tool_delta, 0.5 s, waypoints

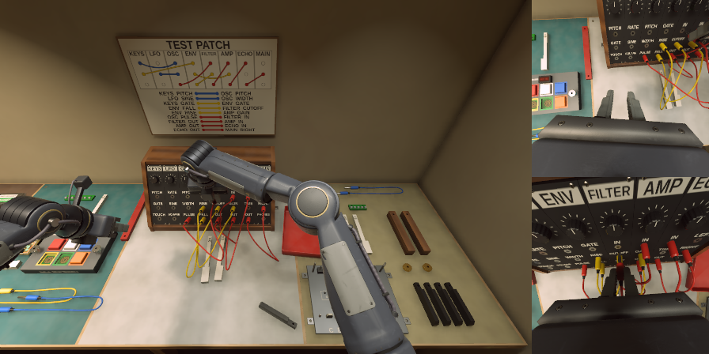R -167 581 533, 0 97 26, 100 0 1, 12. L -395 529 384, 9 85 52, 99 0 -17, 24. Base. Head 0 42. Camera 746, 0 67 74, 100 0 0

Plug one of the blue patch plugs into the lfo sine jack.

R512499513500501500488 L500500500 B500500500 E499500
